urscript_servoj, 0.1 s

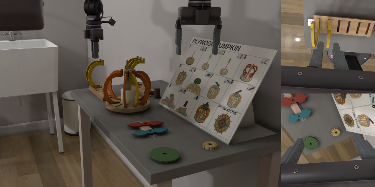R joints 127 46 -136 94 -71 24 -117, 515 -317 1022, -1 0 -100, 93 -38 -1, 95. L joints 116 61 -131 120 -69 2 -36, 398 280 931, 0 0 -100, -1 -100 0, 17. Torso joints 757. Base. Camera -16 -1044 1146, 42 87 -28, 90 -44 0
servoj([2.2186, 0.8092, -2.3680, 1.6366, -1.2447, 0.4130, -2.0370]) # right
rq_move(36) # right
servoj([2.0330, 1.0664, -2.2789, 2.0923, -1.2091, 0.0410, -0.6215]) # left
rq_move(215) # left
set_torso([0.757])
set_base([0.000, 0.000, 0.0000])

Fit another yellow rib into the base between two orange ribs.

servoj([2.2183, 0.8084, -2.3680, 1.6358, -1.2447, 0.4134, -2.0373]) # right
servoj([2.0049, 1.0586, -2.2829, 2.0797, -1.1871, 0.0231, -0.6263]) # left
set_base([0.000, 0.000, 0.0003])
